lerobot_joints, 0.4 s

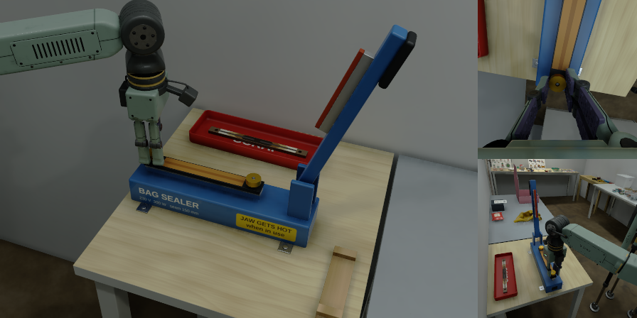R joints -27 98 82 102 81 95 20, 677 -214 106, 0 -1 -100, -99 12 0, 26. Torso joints 617. Base. Camera -114 -377 736, 77 0 -63, 3 -100 3
{"j1.pos": -26.7, "j2.pos": 97.8, "j3.pos": 82.2, "j4.pos": 102.3, "j5.pos": 80.5, "j6.pos": 95.3, "j7.pos": 20.0, "grip.pos": 21, "t1.pos": 616.9, "forward.pos": 0.0, "left.pos": 0.0, "turn_left.pos": 0.0}

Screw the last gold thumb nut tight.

{"j1.pos": -26.3, "j2.pos": 95.8, "j3.pos": 80.6, "j4.pos": 102.2, "j5.pos": 82.2, "j6.pos": 97.7, "j7.pos": 71.6, "grip.pos": 13, "t1.pos": 616.9, "forward.pos": -0.1, "left.pos": 0.1, "turn_left.pos": 0.0}
